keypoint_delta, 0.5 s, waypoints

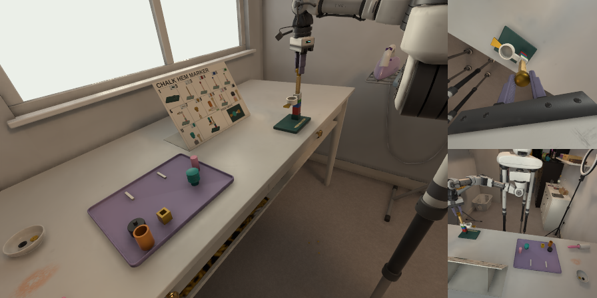R 287 202 895, 0 100 0, -12 0 99, 29. Base. Camera 436, -6 52 85, 99 11 0

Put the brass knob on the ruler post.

R501504502456500527544500473 B500500500
